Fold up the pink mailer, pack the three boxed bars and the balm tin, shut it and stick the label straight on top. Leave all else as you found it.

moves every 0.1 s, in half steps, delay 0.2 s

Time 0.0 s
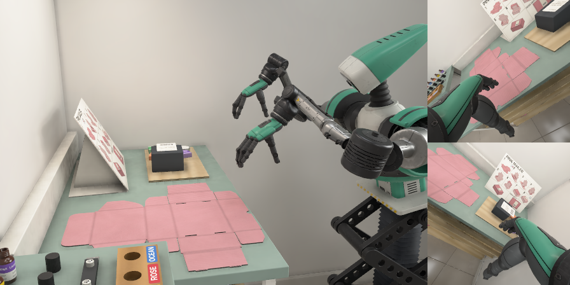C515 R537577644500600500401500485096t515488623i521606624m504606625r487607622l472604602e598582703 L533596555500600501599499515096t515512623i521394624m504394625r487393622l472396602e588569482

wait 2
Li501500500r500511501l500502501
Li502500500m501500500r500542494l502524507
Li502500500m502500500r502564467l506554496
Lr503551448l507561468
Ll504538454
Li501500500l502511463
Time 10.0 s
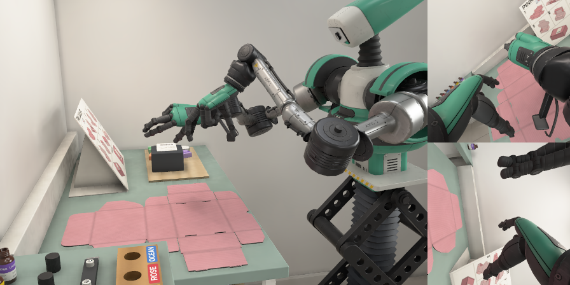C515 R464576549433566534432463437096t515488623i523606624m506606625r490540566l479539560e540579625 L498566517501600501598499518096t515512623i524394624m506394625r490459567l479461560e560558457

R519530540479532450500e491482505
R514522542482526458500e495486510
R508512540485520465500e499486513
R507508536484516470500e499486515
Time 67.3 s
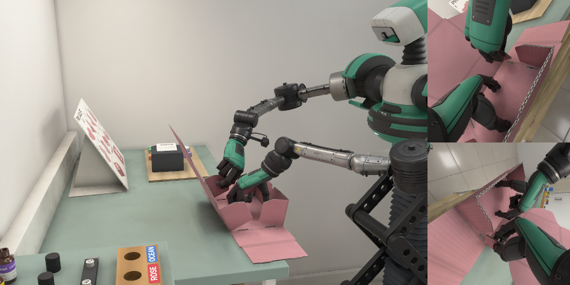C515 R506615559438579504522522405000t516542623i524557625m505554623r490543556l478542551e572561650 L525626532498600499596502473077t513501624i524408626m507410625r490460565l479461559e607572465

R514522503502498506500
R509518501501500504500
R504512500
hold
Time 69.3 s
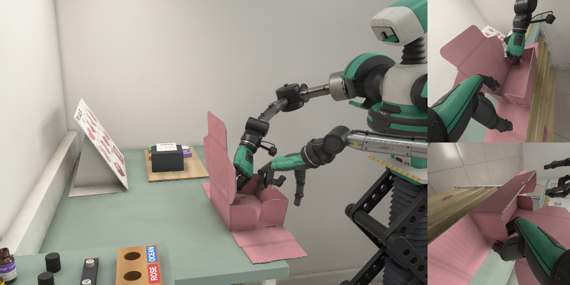C515 R510619560431572504522525406000t516543623i522557625m506554624r490543556l478542551e575562654 L543601498480597515577525441084t515503625i524404626m506404625r490460566l478461560e644557438

L542542407520514518500t500502500i500499500m500498500
L536554414522514519500m500499500
L531562418522514519500i500499500m500499500
L522572421523514521500i500499500
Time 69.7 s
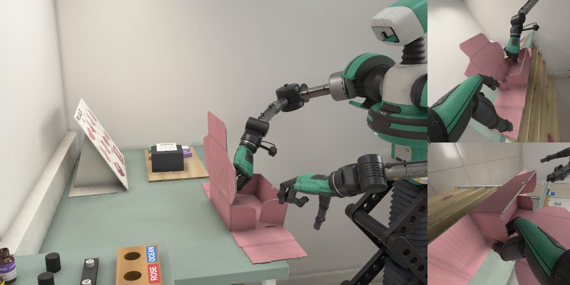C515 R510620560431572504522525406000t516543623i522557625m506554624r490543556l478542551e575562654 L552606478471591529566541437087t515504625i524402626m506402625r490460566l478461560e659554436

Rt502520491 L513580427521514522500e475578520
L506590438520512520500e460606534
L503598450518512514500e443618553
L498600477514510510500e436608563
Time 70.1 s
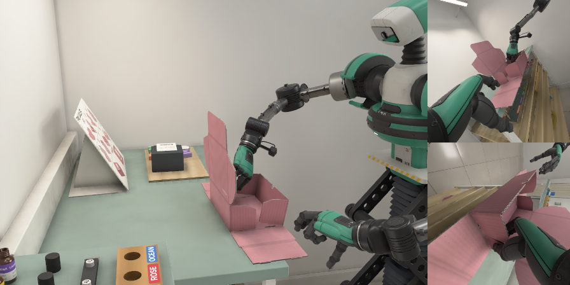C515 R510620560431572504522525406000t516543623i522557625m506554624r490543556l478542551e575562654 L557620461462581545552559438089t515505625i524401626m506401625r490460566l478461560e659564438

L494592502508506505500e436586563
L493562511503504503500e455552545
L495530508e473522525
Le490508508
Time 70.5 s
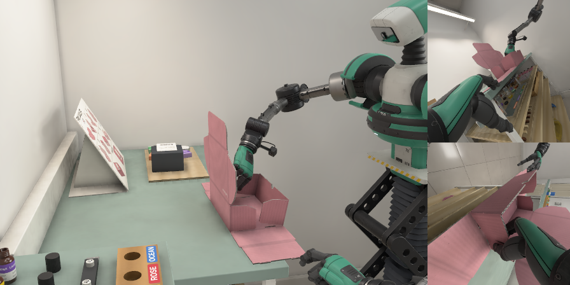C515 R511620560431572504522525406000t516543623i522557625m506554624r490543556l478542551e575562654 L557640455458571556542570443089t515505625i524401626m506401625r490460566l478461560e647585450

L498502501
hold
hold
hold
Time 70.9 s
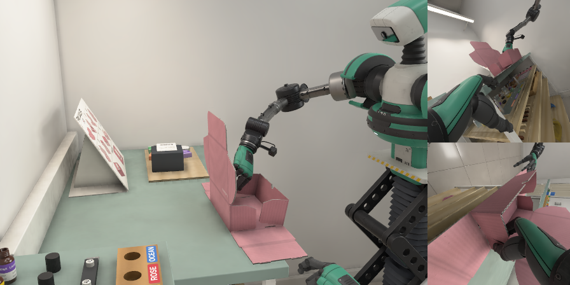C515 R510620560431572504522525406000t516543623i522557625m506554624r490543556l478542551e575562654 L557644456458571557541571443089t515505625i524401626m506401625r490460566l478461560e644588453

hold
L500498500
L501498502
hold
L500500500
hold
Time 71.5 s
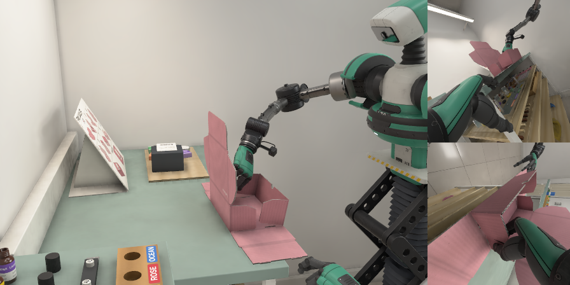C515 R510620560431572504522525406000t516543623i522557625m506554624r490543556l478542551e575562654 L557643456458571557541570442089t515505625i524401626m506401625r490460566l478461560e644588453

hold
L484496536e510516509
L469490565e515526518
L476472550497502499500e517512506
Rt501520491i499489496 L489454517493504498500e518490487
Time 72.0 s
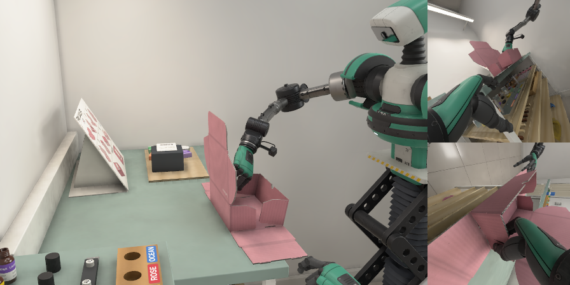C515 R511620560431572504522525406000t516543623i522557625m506554624r490543556l478542551e575562654 L556643459458571557541570442089t515505625i524401626m506401625r490460566l478461560e645589453

L497446499491506499500t500495501i500502500m500502500e521476475
L499446498491506499500t500490502i500505501m500505500r500500497l501500498
L497442503490506497500t500483502i499508501m500508500l501500497
L495442510490506497500t500486501m500507500r500500497
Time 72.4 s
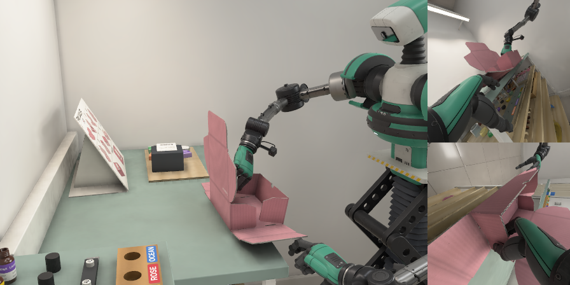C515 R511620560431572504522525406000t516543623i522558625m506554624r490543556l478542551e575562654 L553635465461574555540568438088t515505625i524401626m506402626r490460566l478461560e649589452

L494442513491506499500t500492500i500504500r500500497l501500497
L493442515491508499500t500512498i501496499m500493500r500500502l500500502
L493444522491508499500m500491500r500500502
L491450527489506498500t500511498m500491499
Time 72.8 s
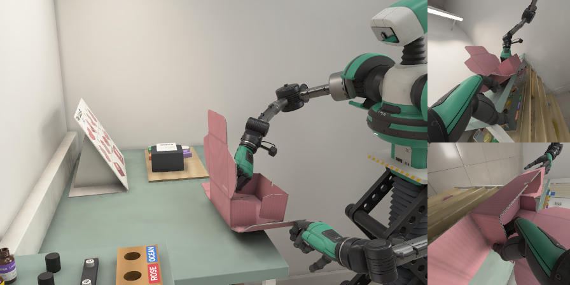C515 R510620560431572504521525406000t516542623i522558625m506554624r490543556l478542551e575562654 L552622467465578551538562431063t515488626i523409626m506411626r490460562l479461556e652582447

L490450530489506498500t500504499r500500502l500500502
Rt501520490m500498499 L490450531489508500500t500500499i500501500m500500499l500500501e491476488
L490456536491508499500t500495501i500503500m500503500r500500501e486480490
L488462541491508499500t500487501i499506500m500507500r500499498l500500498e483484494
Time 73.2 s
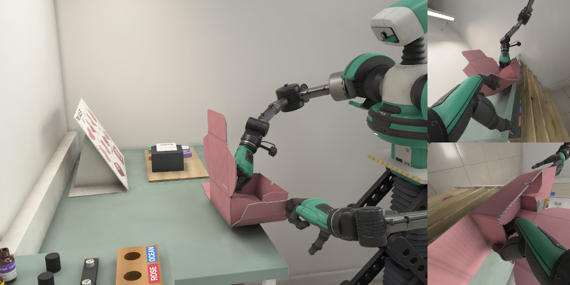C515 R510620560431572504521525406000t516542623i522558625m506554624r490543556l478542551e575562654 L550611473468583547535556425083t515502624i524404626m506402625r490460565l479461559e651577444

L486464544491508499500t501480501i499510501m500511500r500500497l501500497
L486462544489508500500t500503499i500499500m500501500r500500501l500500501
L485470546489510500500t500509499l500500502
L485476551489510500500t499511499i501496499l500500502
